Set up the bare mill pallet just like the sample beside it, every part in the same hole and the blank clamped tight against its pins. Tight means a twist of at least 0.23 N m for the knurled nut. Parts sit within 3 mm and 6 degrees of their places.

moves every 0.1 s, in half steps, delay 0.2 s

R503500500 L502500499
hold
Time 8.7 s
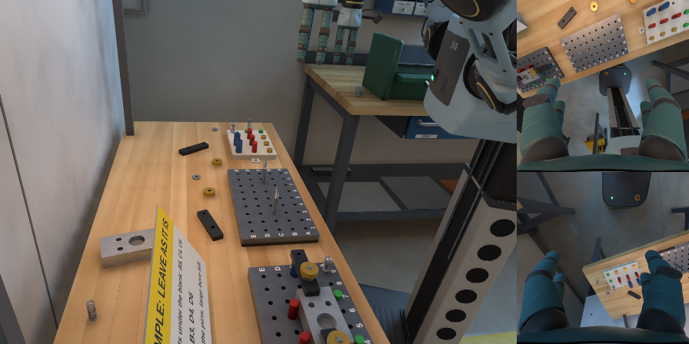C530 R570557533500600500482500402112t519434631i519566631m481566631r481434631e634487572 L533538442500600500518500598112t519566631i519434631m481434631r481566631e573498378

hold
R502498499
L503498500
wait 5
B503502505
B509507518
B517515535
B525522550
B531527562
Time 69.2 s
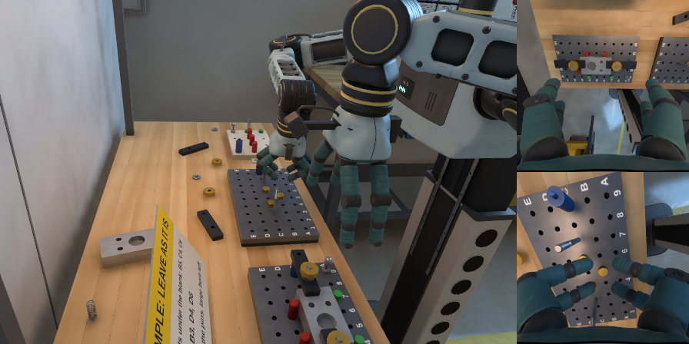C530 R526613442499599513600501499021t519481609i519518610m481518609r481482609e527556511 L536569350500600500481500598112t519566631i519434631m481434631r481566631e604521315

R473456634502518499500
R468476656502520499500
R467490668502522499500
R466496672502522499500
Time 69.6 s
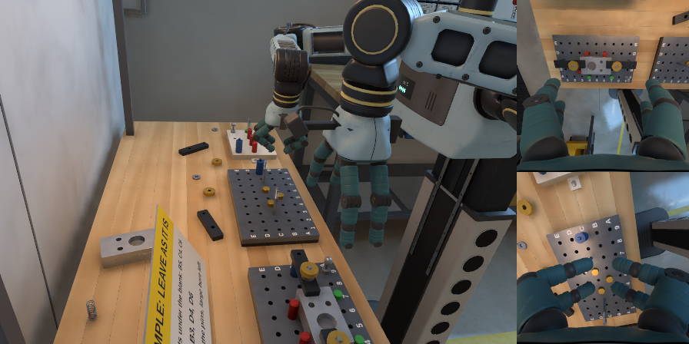C530 R522602460501599513600500491021t519481609i519518610m481518609r481482609e532549529 L536569350500600500481500598112t519566631i519434631m481434631r481566631e604521315

R464500673502522499500
R465500675502522499500
R465500675503522500500
R465502675503522500500
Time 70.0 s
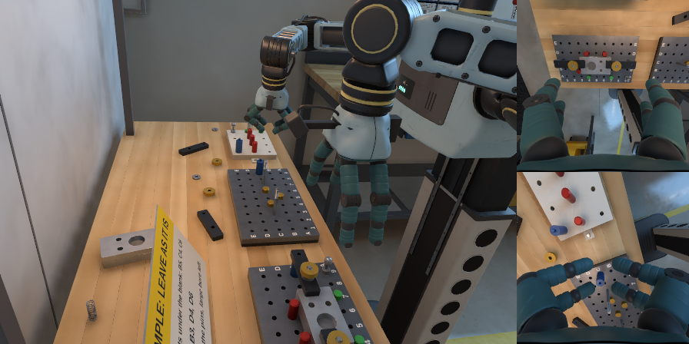C530 R517601483503599513598500481021t519481609i519518610m481518609r481482609e543546545 L536569350500600500481500598112t519566631i519434631m481434631r481566631e604521315

R465512675503522500500
R464526673503522500500
R466548669501522502500
R468570662501520502500
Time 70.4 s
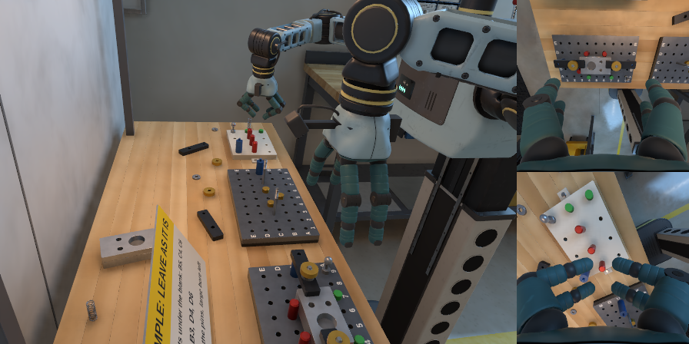C530 R511603513505599512595499468021t519481609i519518610m481518609r481482609e563541559 L536568350500600500481500598112t519566631i519434631m481434631r481566631e604521315

R474584636501518502500
R481588606503514500500
R489574567
R496554538
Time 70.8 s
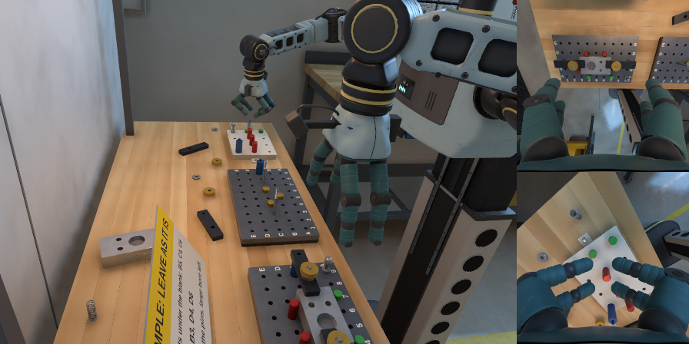C530 R506614535507599511591499459021t519481609i519518610m481518609r481482609e569541562 L536568350500600500481500598112t519566631i519434631m481434631r481566631e604521315

R500532516
hold
hold
hold
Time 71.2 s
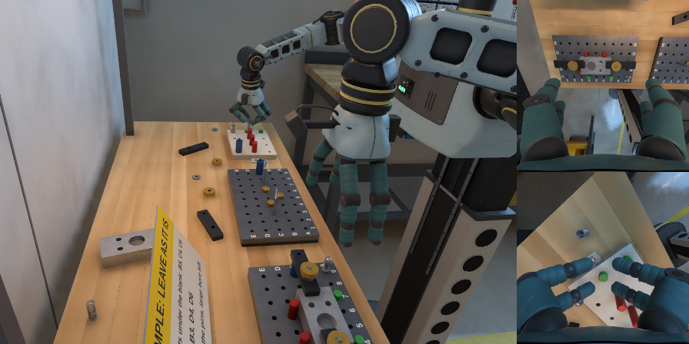C530 R505621539507599512590499457021t519481609i519518610m481518609r481482609e568542562 L536569350500600500481500598112t519566631i519434631m481434631r481566631e604521315

hold
hold
hold
R502498499
hold
R500498497
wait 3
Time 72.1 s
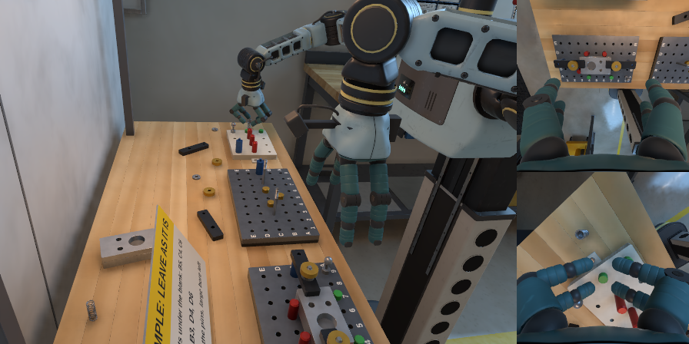C530 R505621539506599513590500457021t519481609i519518610m481518609r481482609e568542562 L536568350500600500481500598112t519566631i519434631m481434631r481566631e604521315

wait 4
R502504499
R503510497
R503518497
R503524497
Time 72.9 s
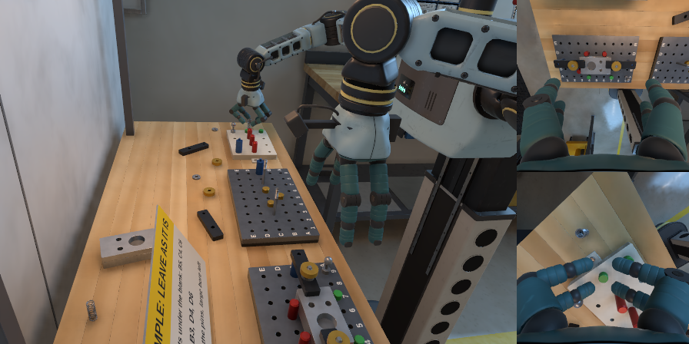C530 R505622539506599513590500457021t519481609i519518610m481518609r481482609e568542561 L536568350500600500481500598112t519566631i519434631m481434631r481566631e604521315

R502524499
R502520499
R502512499
R502506499
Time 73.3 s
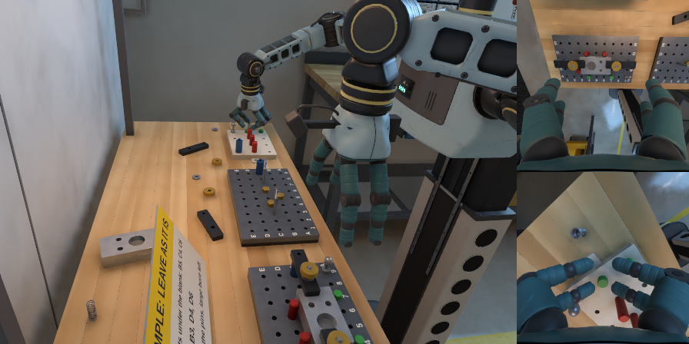C530 R505625539507599513590499457021t519481609i519518610m481518609r481482609e567543561 L536568350500600500481500598112t519566631i519434631m481434631r481566631e604521315

hold
Rt500505500i500495500m500495500r500505500
hold
Rt500505500i500495500m500495500r500505500
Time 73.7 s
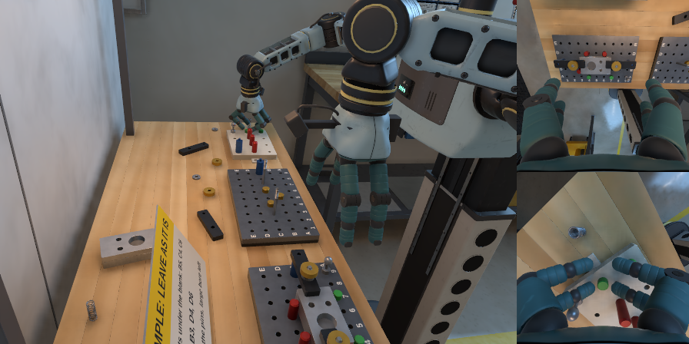C530 R505627539506599513590500457020t519482609i519518610m481518609r481482609e566543561 L536568350500600500481500598112t519566631i519434631m481434631r481566631e604521315

Rt500505500i500495500m500495500r500505500
Rt500505500i500495500m500495500r500505500
Rt500505500i500495500m500495500r500505500
Rt500505500i500495500m500500499r500500499
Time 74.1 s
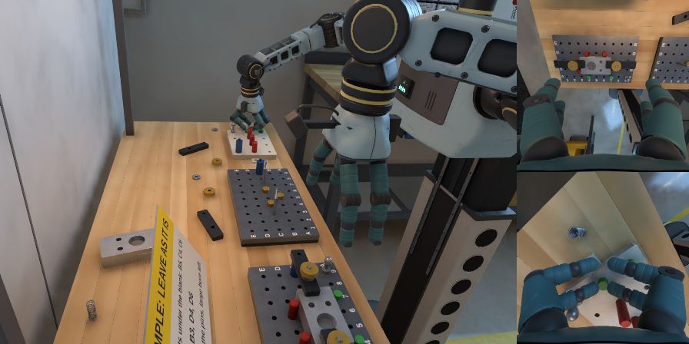C530 R505627539506599513590500457006t519489609i519511610m481512610r481488610e566543561 L536568350500600500481500598112t519566631i519434631m481434631r481566631e604521315

Rt500505500i500495500
Rt500501499i500499499m500497498r500503498
Rt500501498i500497497m500494497r500506497
Rt500499498i500499497m500496498r500504498
R503498500i500499498
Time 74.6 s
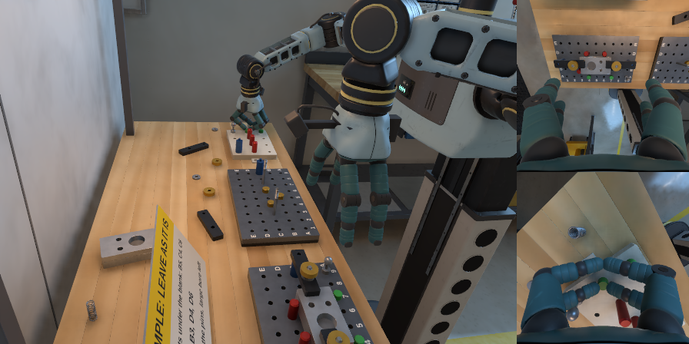C530 R505627539506599512590500457000t519493609i519507610m481511609r481489609e566543561 L536569350500600500481500598112t519566631i519434631m481434631r481566631e604521315

R501498502
R501496502t500501500i500499499m500496498r500504498
Rt500502499i500498498m500495497r500505497
R502494499m500494497r500506497
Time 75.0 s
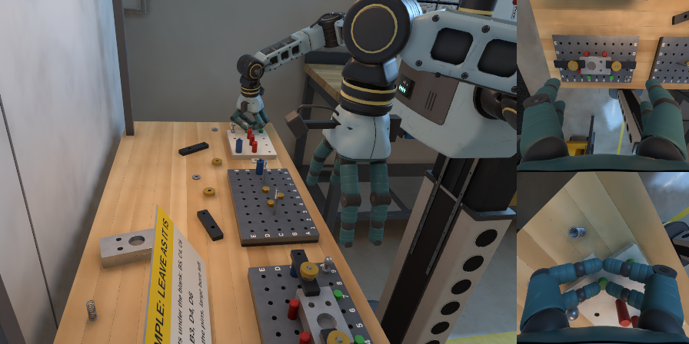C530 R505626539506599512590499457000t519493608i519507608m481511609r481489609e567543561 L536569350500600500481500598112t519566631i519434631m481434631r481566631e604521315

R502494499t500501500i500499500m500496498r500504498
R502492499t500499500m500497498r500503498
R503488500
R503480500
